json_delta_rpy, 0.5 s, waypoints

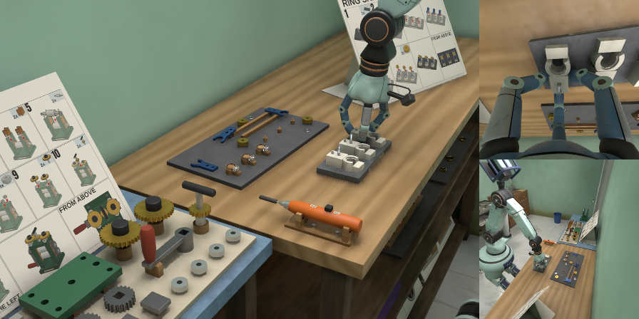R 395 -19 36, 12 -3 -99, 60 80 5, 30, tips 0 -22 146, 20 10 146, -21 11 146. Base. Camera -15 1125 584, 48 -75 -46, -85 -53 -2

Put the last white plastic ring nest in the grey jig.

{"arm": {"position": {"x": -1.2, "y": 0.4, "z": -0.1}, "rotation": {"roll": 0.0, "pitch": 0.0, "yaw": 1.4}, "grip": 0.26, "thumb": {"thumb_x": 0.0, "thumb_y": -3.0, "thumb_z": 0.4}, "index": {"index_x": 2.5, "index_y": 1.7, "index_z": 0.2}, "middle": {"middle_x": -2.6, "middle_y": 1.0, "middle_z": 0.2}}, "base": {"forward": 0.0, "left": 0.1, "turn_left": 0.0}}
